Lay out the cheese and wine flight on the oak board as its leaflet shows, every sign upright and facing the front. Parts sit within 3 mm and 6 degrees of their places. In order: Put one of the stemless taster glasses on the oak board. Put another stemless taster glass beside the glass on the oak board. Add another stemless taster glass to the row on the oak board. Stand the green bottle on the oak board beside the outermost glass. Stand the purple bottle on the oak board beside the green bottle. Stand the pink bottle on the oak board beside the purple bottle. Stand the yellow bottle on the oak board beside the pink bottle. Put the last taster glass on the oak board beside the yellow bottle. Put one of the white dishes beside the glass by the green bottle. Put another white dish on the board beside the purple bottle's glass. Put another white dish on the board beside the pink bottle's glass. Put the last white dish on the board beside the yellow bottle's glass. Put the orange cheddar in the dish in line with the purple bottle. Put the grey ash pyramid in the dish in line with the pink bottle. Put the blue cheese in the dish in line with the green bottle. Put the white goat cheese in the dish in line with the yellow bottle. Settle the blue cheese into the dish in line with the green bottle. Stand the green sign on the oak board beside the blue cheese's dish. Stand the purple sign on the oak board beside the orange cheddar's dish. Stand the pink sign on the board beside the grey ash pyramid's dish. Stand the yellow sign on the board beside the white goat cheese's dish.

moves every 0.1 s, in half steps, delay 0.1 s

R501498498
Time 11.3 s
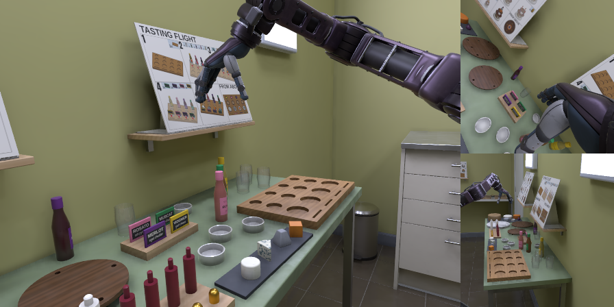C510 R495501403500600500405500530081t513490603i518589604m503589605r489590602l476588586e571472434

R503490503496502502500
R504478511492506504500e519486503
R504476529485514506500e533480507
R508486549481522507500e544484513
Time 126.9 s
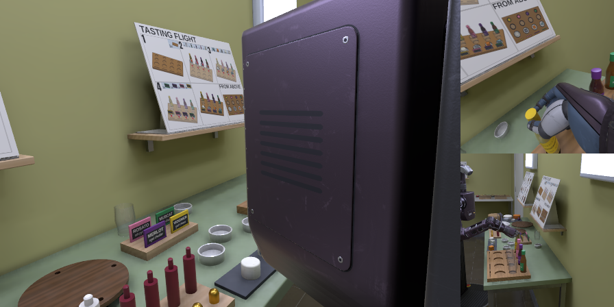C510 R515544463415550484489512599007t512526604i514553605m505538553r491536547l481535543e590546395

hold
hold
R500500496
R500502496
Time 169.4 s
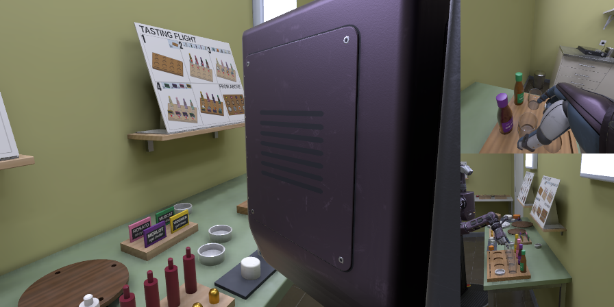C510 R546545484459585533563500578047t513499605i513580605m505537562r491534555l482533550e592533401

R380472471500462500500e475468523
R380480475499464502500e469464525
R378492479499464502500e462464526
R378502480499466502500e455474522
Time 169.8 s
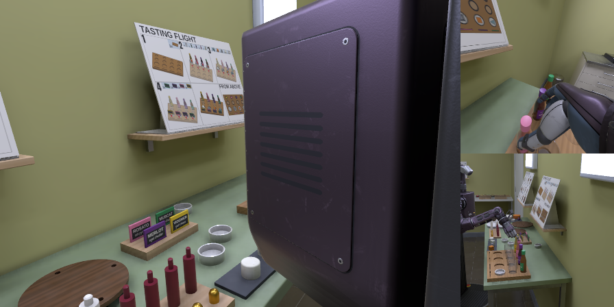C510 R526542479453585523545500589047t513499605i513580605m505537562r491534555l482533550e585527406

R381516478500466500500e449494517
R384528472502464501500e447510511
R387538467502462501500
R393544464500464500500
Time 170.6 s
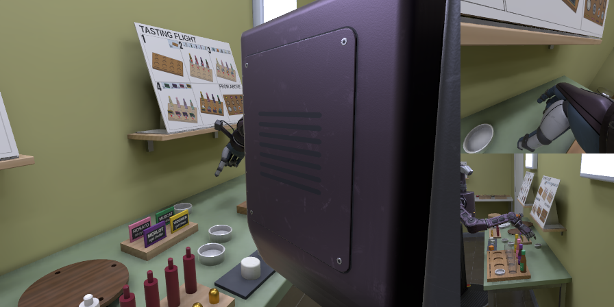C510 R482558467447585499498500600047t513499605i513580605m505537562r491534555l482533550e563533408

R406566468500474500500
R411570473502478501500
R431562481502484501500
R454550485
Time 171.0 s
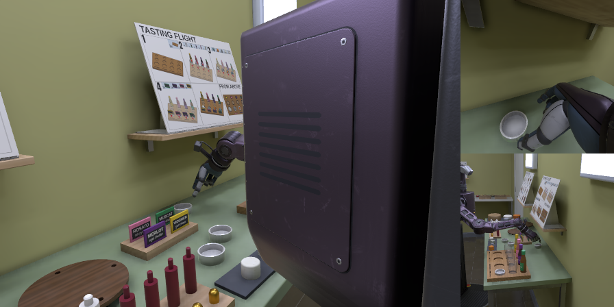C510 R465571461448585490483500598047t513499605i513580605m505537562r491534555l482533550e550538406

R479526494
hold
R499500497
hold
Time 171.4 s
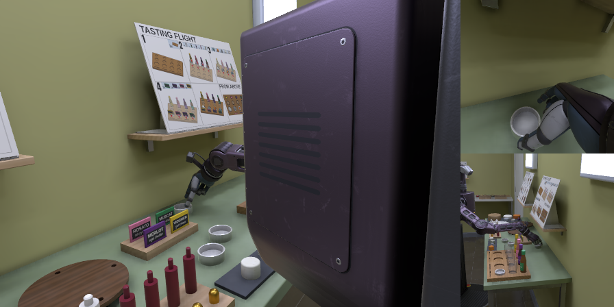C510 R463575461448585490482500598047t513499605i513580605m505537562r491534555l482533550e547539405

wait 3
R491510495500498500500t500498500i500502500
R485520495
R481526493
R485520495
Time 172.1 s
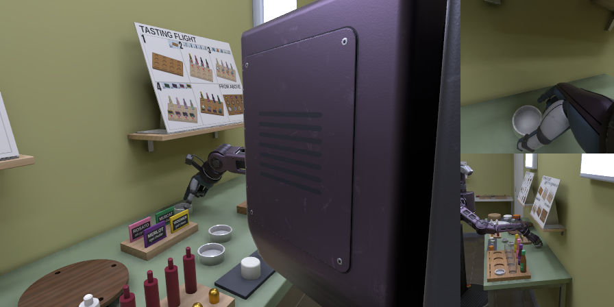C510 R461577460448585490481500598050t513497605i512582605m505537562r491534555l482533550e544540404

R491512495
hold
hold
hold
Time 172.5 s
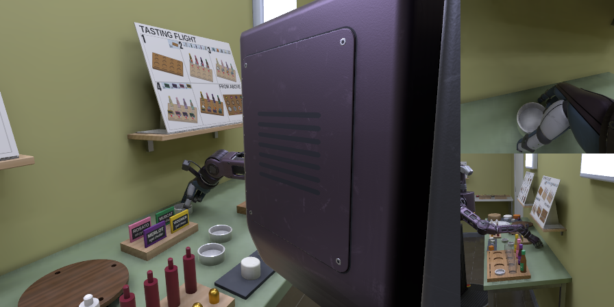C510 R460580460448585490481500598046t513499605i513579606m505537562r491534555l482533550e543540403

Rt500505500i500495500
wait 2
Rt500504500i500496500
Rt500504500i500496500
Ri500496500
Rt500503500i500496500
Rt500503500i500496500
Rt499500500i500501500
Rt500505500i501494500
Rt500512499i501487499m500500497r500500498l500500498
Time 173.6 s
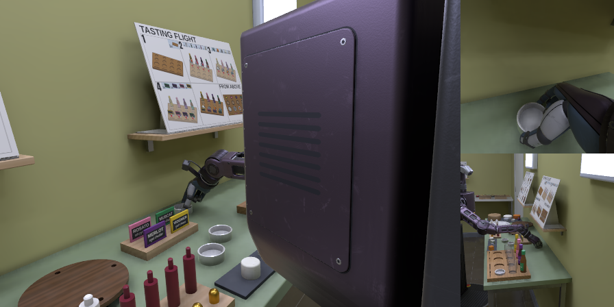C510 R460580460448585490481500598037t513505605i513573605m505537562r491534555l482533550e543540403

Rt501518498i501481498
Rr500500497
Rt501520498i501480498m500500497l501500498
Rr500500498
Rm500500497r500500498l501501498
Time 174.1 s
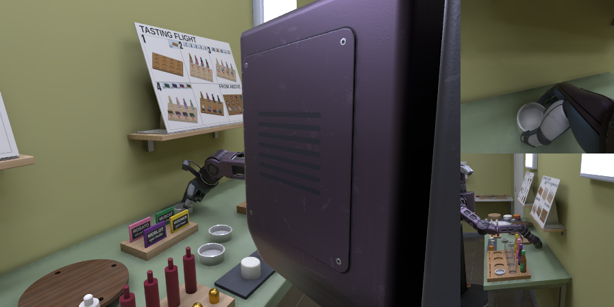C510 R459580460448585490481500598034t513507605i512571605m505537557r491534552l483533547e543540403

Rm500500497r500500498l500500498
R501496498
R501484498m500500498r500501498l500500498
R504466500
R519440507
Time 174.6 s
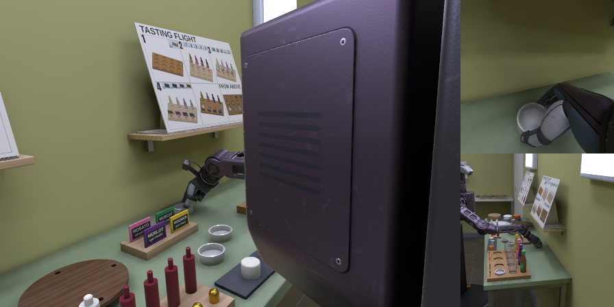C510 R460578460448585490481500598034t513507605i512571605m505537554r492534549l482533544e544540404

R541422516m500501499r500501498l500501499
R564416524
R582420528
R592428531e576464518
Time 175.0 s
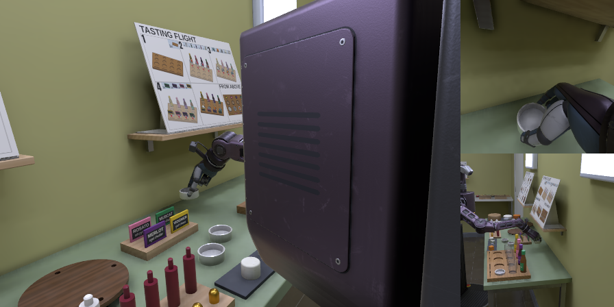C510 R469564464448585490481500598035t513507605i512570605m505538553r492535548l482534543e554534408

R598434532
R599440530
R602442529
R604442530
